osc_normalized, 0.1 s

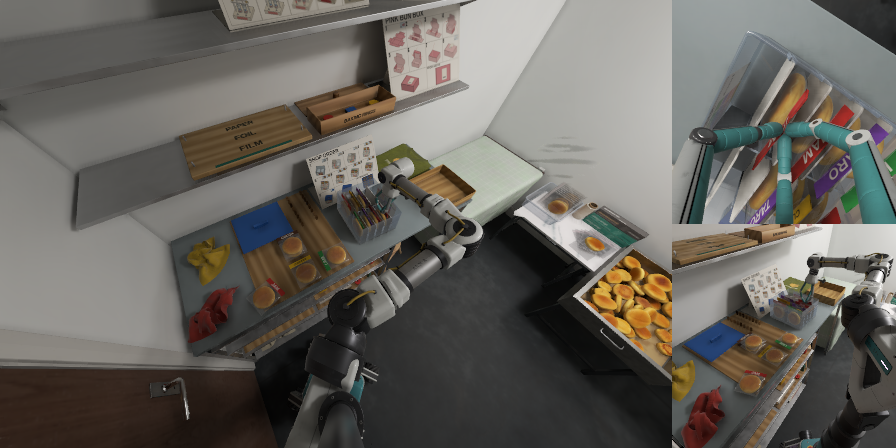R 55 -807 137, 11 -1 -99, 65 76 6, 3, tips 0 -8 200, 6 4 200, -6 4 199. Base. Head -68 56. Camera 12 -79 1054, 21 -51 -84, -93 -37 0

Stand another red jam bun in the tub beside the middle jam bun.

[0.000, 0.000, 0.000, 0.000, 0.000, 0.000, 0.93, 0.000, -0.021, 0.002, 0.019, 0.011, 0.002, -0.019, 0.011, 0.003, 0.000, 0.000, 0.000, 0.000, 0.000]
